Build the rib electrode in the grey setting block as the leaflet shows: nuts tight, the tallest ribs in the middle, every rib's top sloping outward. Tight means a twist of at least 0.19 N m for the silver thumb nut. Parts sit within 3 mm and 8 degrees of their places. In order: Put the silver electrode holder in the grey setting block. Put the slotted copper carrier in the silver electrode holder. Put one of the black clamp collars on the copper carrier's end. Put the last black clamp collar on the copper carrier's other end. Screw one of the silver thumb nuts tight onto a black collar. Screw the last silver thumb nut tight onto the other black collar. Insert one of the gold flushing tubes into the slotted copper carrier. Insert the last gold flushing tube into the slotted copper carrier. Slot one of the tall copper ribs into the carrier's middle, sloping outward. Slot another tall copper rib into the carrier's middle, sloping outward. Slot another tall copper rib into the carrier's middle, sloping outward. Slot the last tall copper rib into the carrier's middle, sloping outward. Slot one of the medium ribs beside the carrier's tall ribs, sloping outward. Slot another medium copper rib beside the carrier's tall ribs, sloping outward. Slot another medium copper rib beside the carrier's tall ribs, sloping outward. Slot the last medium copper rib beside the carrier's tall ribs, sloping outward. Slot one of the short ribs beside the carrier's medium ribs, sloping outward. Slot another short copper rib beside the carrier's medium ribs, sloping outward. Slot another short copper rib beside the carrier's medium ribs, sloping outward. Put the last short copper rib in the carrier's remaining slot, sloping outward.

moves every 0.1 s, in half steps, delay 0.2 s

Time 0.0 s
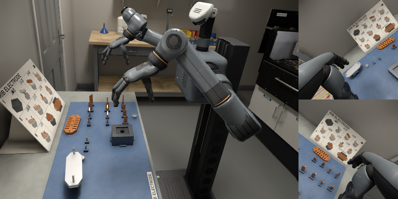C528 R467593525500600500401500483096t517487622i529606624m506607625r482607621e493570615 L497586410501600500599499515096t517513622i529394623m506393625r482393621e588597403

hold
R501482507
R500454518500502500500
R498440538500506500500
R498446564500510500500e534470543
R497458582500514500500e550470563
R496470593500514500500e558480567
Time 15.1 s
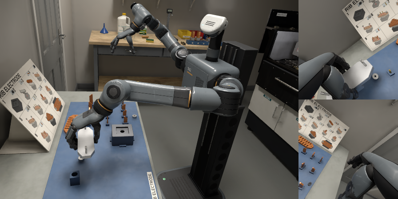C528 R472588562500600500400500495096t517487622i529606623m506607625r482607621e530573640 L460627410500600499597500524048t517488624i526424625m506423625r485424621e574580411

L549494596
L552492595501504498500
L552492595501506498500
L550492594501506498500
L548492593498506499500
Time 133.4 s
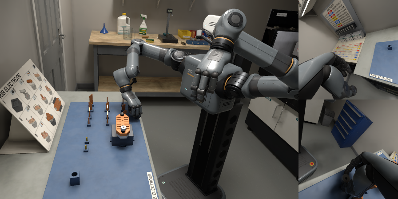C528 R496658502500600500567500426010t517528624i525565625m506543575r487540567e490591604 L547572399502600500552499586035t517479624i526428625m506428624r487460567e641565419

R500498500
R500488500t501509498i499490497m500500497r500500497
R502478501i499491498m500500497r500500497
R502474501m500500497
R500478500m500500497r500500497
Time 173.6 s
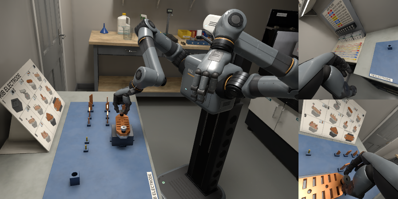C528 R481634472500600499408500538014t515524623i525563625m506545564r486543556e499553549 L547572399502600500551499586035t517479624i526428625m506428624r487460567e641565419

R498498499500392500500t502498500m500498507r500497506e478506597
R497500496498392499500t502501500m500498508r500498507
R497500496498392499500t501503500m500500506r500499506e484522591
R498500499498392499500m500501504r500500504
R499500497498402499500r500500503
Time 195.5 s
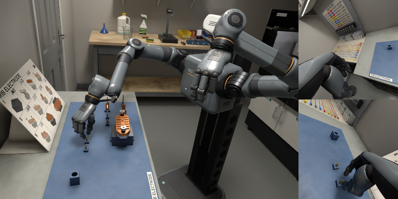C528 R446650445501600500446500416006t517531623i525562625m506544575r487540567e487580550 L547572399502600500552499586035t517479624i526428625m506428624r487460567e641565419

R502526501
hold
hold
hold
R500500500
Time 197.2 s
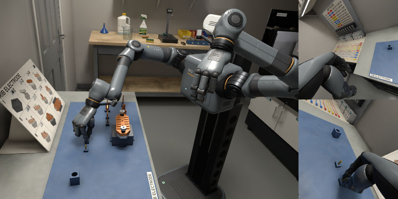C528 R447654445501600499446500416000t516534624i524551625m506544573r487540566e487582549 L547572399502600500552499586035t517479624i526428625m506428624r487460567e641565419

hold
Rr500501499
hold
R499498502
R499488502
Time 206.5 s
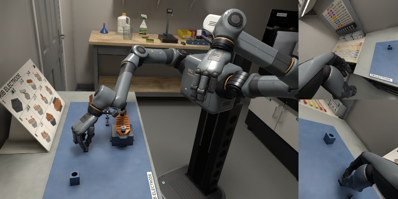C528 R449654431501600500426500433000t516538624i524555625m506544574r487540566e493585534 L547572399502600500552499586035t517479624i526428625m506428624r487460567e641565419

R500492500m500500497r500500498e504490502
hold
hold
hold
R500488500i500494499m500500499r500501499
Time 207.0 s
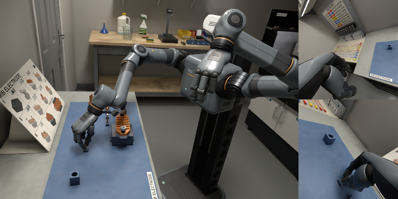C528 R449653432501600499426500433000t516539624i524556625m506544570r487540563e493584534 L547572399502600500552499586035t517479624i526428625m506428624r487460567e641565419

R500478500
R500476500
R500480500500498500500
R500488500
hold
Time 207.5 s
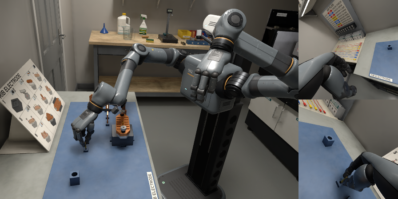C528 R449650431501600500426500433000t516539624i524555626m506544569r487541562e493582534 L547572399502600500552499586035t517479624i526428625m506428624r487460567e641565419

R500500500
hold
R502494501
R507470508
R518444517499500502500
R537434533496500503500e493436548
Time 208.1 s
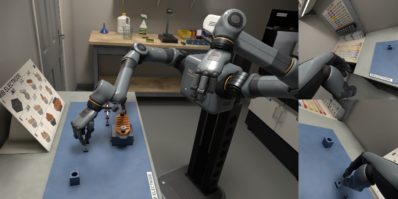C528 R450646432501600499426500432000t516539624i524555626m506544569r487541562e493581536 L547572399502600500552499586035t517479624i526428625m506428624r487460567e641565419

R554442547496500503500
R565454557495500504500t503505499
R571464562495500504500
R574470566496500503500
R576472565496500503500e503464572
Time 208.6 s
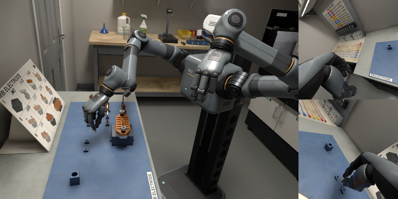C528 R462633443497600496426495433000t516539624i524555626m506544569r487541562e491565553 L547572399502600500552499586035t517479624i526428625m506428624r487460567e641565419

R575474564496500503500e507466567
R569482562496500503500e508476561
R546508540497500501500e502494535
R520532517
R505528503
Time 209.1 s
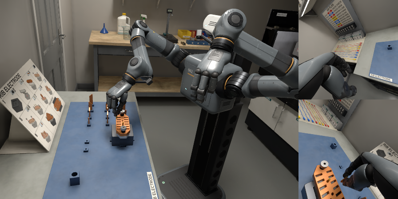C528 R481626459493599491427489433000t517539624i524555626m506544569r487541562e492559570 L547572399502600500552499586035t517479624i526428625m506428624r487460567e641565419

hold
hold
hold
hold
hold
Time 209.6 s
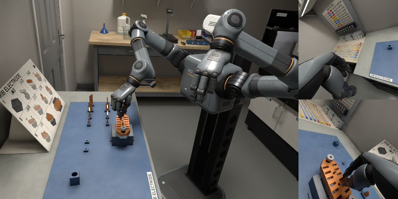C528 R482631460494599491427489433000t517539624i524555626m506544569r487541562e491560569 L547572399502600500552499586035t517479624i526428625m506428624r487460567e641565419

R497502501
hold
R499500502
hold
hold
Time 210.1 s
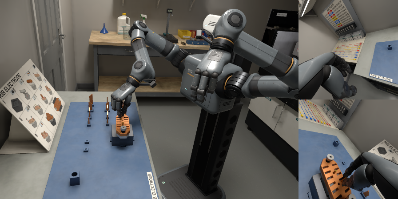C528 R482631460494599491427489433000t517539624i524555626m506544569r487541562e491560569 L547572399502600500552499586035t517479624i526428625m506428624r487460567e641565419

hold
R502500501
R506502501502500501500
R508502502504500502500
R508504502
R506504501
R504506502
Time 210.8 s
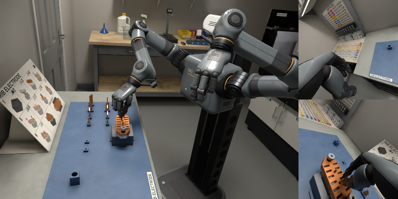C528 R483631461493599493427490433000t517539624i524555626m506544569r487541562e491560569 L547572399502600500552499586035t517479624i526428625m506428624r487460567e641565419

R500506500
R500506500
R500506500
R500508500
R500510500
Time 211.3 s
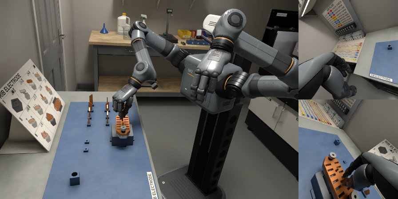C528 R484633461493599493427490433000t517539624i524555626m506544569r487541562e491560568 L547572399502600500552499586035t517479624i526428625m506428624r487460567e641565419

R500510500
R500508500
hold
hold
hold
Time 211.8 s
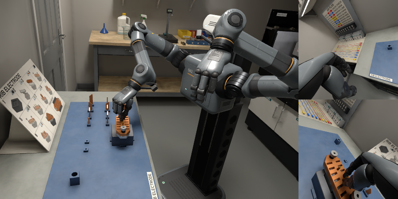C528 R484635461493599493427490433000t517539624i524555626m506544569r487541562e490562568 L547572399502600500552499586035t517479624i526428625m506428624r487460567e641565419

hold
Rt501504499i500496499
Rt500501500i500499500
Rt500499500i500501500
Rt500499500i500501500
Rt500498500i500502500
Rt500498500i500503500
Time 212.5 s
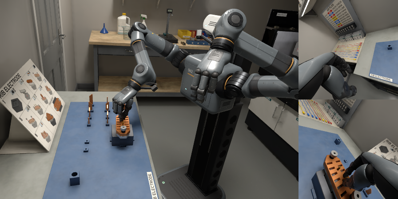C528 R484635461493599493427490433000t516537625i524556626m506544569r487541562e490562568 L547572399502600500552499586035t517479624i526428625m506428624r487460567e641565419

Rt501494499i501505499m500500501r500500501
Rt501490499i501509499m500500503r500499503
Rm500500504
Rm500500504r500499503
Rr500500502
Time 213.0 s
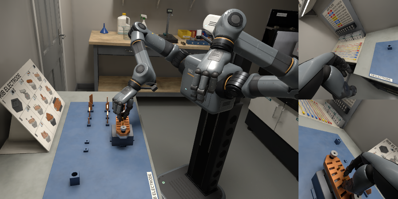C528 R484635461493599493427490433010t517528624i525565625m506544572r487540564e490562568 L547572399502600500552499586035t517479624i526428625m506428624r487460567e641565419

hold
R502496501
R502480501
R498460504502498501500m500500501
R482452517503486499500e512478538
R466454534504470497500e509486564
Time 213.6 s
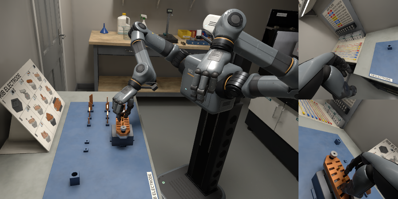C528 R484632461493599493427490433013t517526624i525567625m506544574r487540566e491560569 L547572399502600500552499586035t517479624i526428625m506428624r487460567e641565419

R451478549505456496500e505502577
R442506558506446494500e503514572
R438522562507444495500e503518558
R441526560506444497500
R451538549505450498500
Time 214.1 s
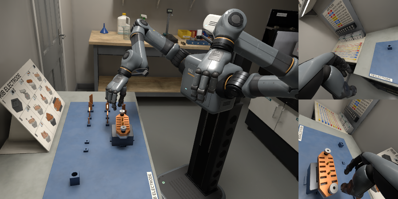C528 R473627472498600495455495411013t517526624i525567625m506544575r487540566e493560586 L547571400502600500552499586035t517479624i526428625m506428624r487460567e641565419

R461554540505460498500
R475562525504476500500
R490556511502490501500
R499536502
hold
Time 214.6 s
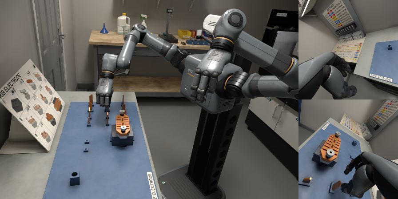C528 R462639483501600499488499401013t517526624i525567625m506544575r487540566e490569590 L547571399502600500552499586035t517479624i526428625m506428624r487460567e641565419

hold
hold
R500514500t500502500i500498500
R500524500t500505500i500495500e498500492
R500520500
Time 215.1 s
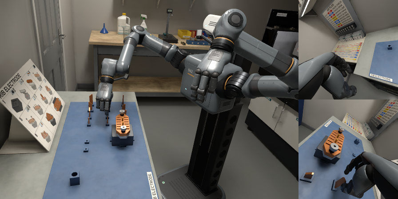C528 R462642483500600499488499401013t517526624i525567625m506544575r487540566e489570589 L547571399502600500552499586035t517479624i526428625m506428624r487460567e641565419

Rt500505500i500495500
Rt500504500i500495500
R502496501t500501499i500498499
R500486500t500505498i499494498m500500498r500500499
R500476500t501509497i499491496m500500497r500500497
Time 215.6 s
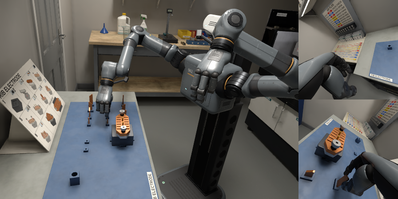C528 R462646483500600499488499401006t517531624i525561626m506544575r487540566e489569589 L547572399502600500552499586035t517479624i526428625m506428624r487460567e641565419

R500472500i499492497
R502474501m500500497r500500497
R500484500t502509498m500500497r500500497
R500494500m500500497
Rm500500497r500500497
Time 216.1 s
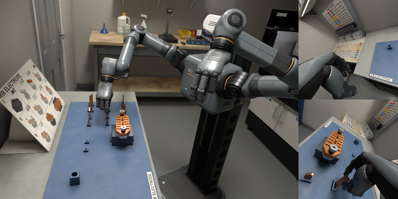C528 R462640483500600499488499401005t516531623i525560624m506544571r487540563e490568590 L547572399502600500552499586035t517479624i526428625m506428624r487460567e641565419

hold
R500494500500498500500i499492498m500500497r500501497
R504464497500494500500
R507432495501488498500m500500497r500501498
R515418485500476500500
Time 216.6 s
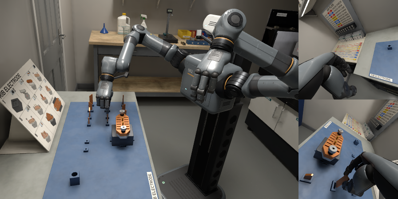C528 R462637483500600499490499400004t516532623i525561625m506544567r487541558e490568590 L547572399502600500552499586035t517479624i526428625m506428624r487460567e641565419

R523420478500462500500e498490478
R530434473500452500500i499491497m500501498r500501499e494494465
R531448471501448498500
R531462471501448498500
R531470471499448497500
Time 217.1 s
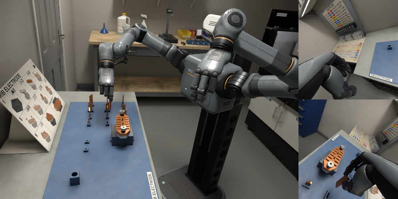C528 R469618477500600500526499403005t516532623i525561625m506545563r486542557e489566584 L547572399502600500552499586035t517479624i526428625m506428624r487460567e641565419

R532478469499448497500
R532480469498448499500
R531482471500448500500e497506433
R531484471501448498500e503504429
R532484469501450498500
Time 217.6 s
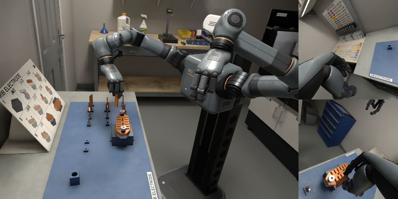C528 R477612470502600499565498424005t516532623i525561625m506545563r486543557e487570568 L547572399502600500552499586035t517479624i526428625m506428624r487460567e641565419

R532486469500450500500
R531496471500448500500
R530510473501450498500
R526534477501460498500t503508498e516518440
R517552484500472500500e508520464
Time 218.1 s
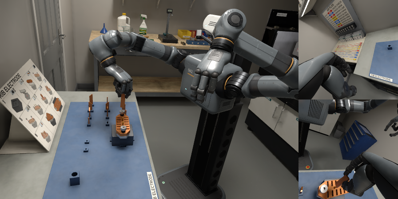C528 R485610462503600500593498463005t516532623i525561625m506545563r486543557e489574548 L547572399502600500552499586035t517479624i526428625m506428624r487460567e641565419

R508554493500486500500e499524481
R503546499500494500500e496520495
R500526500
hold
hold
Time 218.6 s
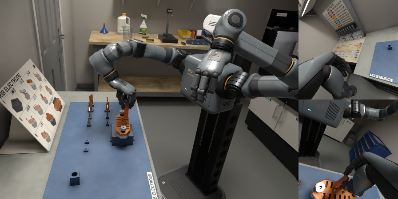C528 R488622459503600501598497481005t517532623i525561625m506545563r486543557e490579542 L547571399502600500552499586035t517479624i526428625m506428624r487460567e641565419

hold
hold
hold
hold
R502498501
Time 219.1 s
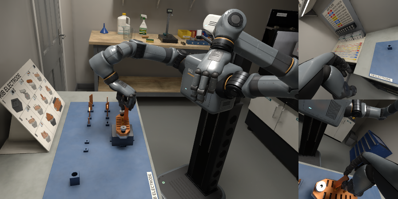C528 R488622459503600501598497480005t517532623i525561625m506545563r486543557e490579542 L547572399502600500552499586035t517479624i526428625m506428624r487460567e641565419

hold
hold
hold
R501502498
R500504496498498499500
R501506494499496497500
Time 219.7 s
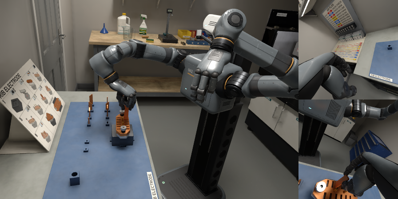C528 R488622459503600501598497480005t517532623i525561625m506545563r486543557e490579542 L547572399502600500552499586035t517479624i526428625m506428624r487460567e641565419

R501506494
R502508496500498500500
R501508498
R500510500
R500510500
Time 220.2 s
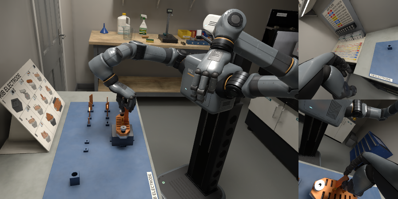C528 R489624457504600500598496483005t517532623i525561625m506545563r486543557e490580540 L547572399502600500552499586035t517479624i526428625m506428624r487460567e641565419

R500510500
R500510500
R500508500
hold
R499500502
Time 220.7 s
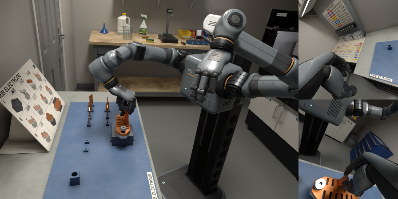C528 R489627457504600500598496483005t517532623i525561625m506545563r486543557e490581540 L547572399502600500552499586035t517479624i526428625m506428624r487460567e641565419

hold
hold
Rt501504499i500495498
Rt501500500i500499500
Rt500499500i500501500
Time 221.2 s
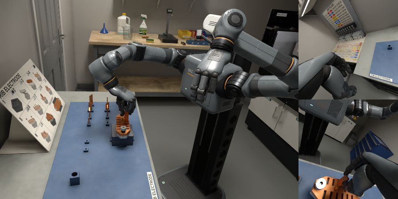C528 R489627457504600500598496483005t517531623i525561625m506545563r486543557e490581541 L547572399502600500552499586035t517479624i526428625m506428624r487460567e641565419

Rt500499500i500502500
Rt500498500i500502500
Rt500497500i500503500
hold
Ri500502500
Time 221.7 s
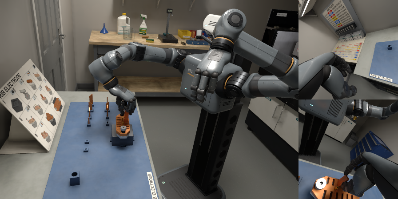C528 R489627457504600500598496483010t517528624i525564625m506545563r486543557e490581541 L547572399502600500552499586035t517479624i526428625m506428624r487460567e641565419

Rm500499505r500499504
Ri500501500m500498507r500498506
R500492500m500499508r500498508
R500478500t500499500m500500506
R502456501m500500505r500500504
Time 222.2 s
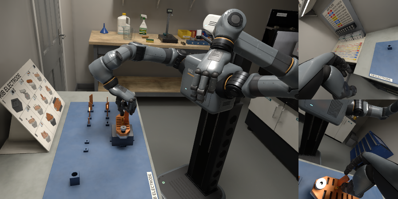C528 R489625457504600500598496483011t517527623i525566625m506544571r487540564e490581541 L547572399502600500552499586035t517479624i526428625m506428624r487460567e641565419

R502436501m500500503e511470492
R500428500e515466490
R500432500r500500501e515470488
R500450500
R502478501
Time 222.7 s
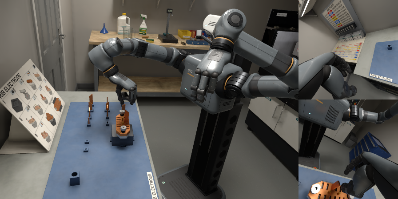C528 R489610457504600500598496483012t517526623i525566625m506544574r487540566e493574539 L547571399502600500552499586035t517479624i526428625m506428624r487460567e641565419

R500496500
hold
hold
B496500500
B484500500
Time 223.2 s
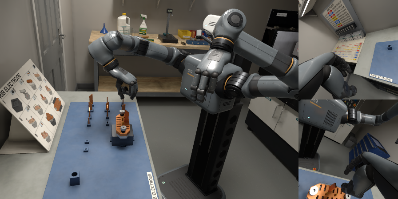C528 R489607457504600500598496483012t517527623i525566625m506544574r487540567e494573538 L547572399502600500552499586035t517479624i526428625m506428624r487460567e641565419

B471500500
B466500500
B473500500
hold
R488508493501500498500
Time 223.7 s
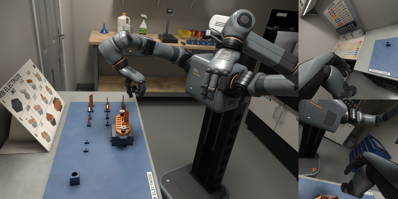C528 R501607465503600500598497483012t517527623i525566625m506544574r487540567e505573545 L560571407501600500551500586035t517479624i526428625m506428624r487460567e652565426

hold
hold
R509494505
hold
hold
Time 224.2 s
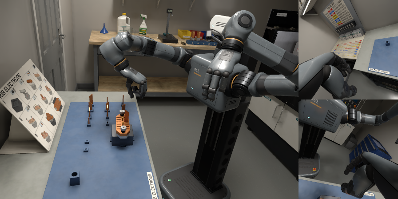C528 R499608464504600500598496483012t517527623i525566625m506544574r487540567e505573545 L558572406502600500552499586035t517479624i526428625m506428624r487460567e652565426

hold
hold
hold
R497484523500512500500
R487474545500526500500
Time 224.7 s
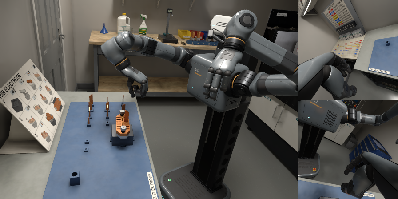C528 R500607464504600501598496482012t517527623i525566625m506544574r487540567e505573545 L558572406502600500552499586035t517479624i526428625m506428624r487460567e652565426

R475490568500540500500
R469514583499550497500e468492637
R468528590499554497500e481494646
R472528592499554497500e498496641
R473528590499554497500
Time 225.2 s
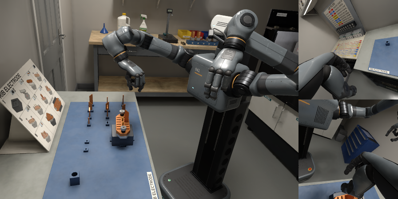C528 R493608482504600499585496448012t517526623i525566625m506544574r487540567e498571575 L558572406502600500552499586035t517479624i526428625m506428624r487460567e652565426

R472526587501554498500
R471528589500554500500
R471528589498552499500
R471528589499552497500e554498603
R472526587501552498500
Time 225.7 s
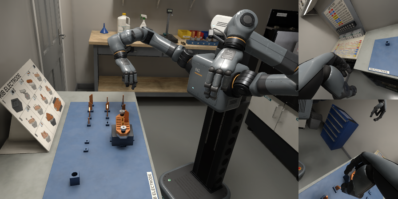C528 R486616506504600495548494413012t517526623i525566625m506544574r487540567e505572609 L558572406502600500552499586035t517479624i526428625m506428624r487460567e652565426

R472526587500554500500
R472530587500552500500
R474540579500546500500
R477554565500540500500
R485566542500526500500
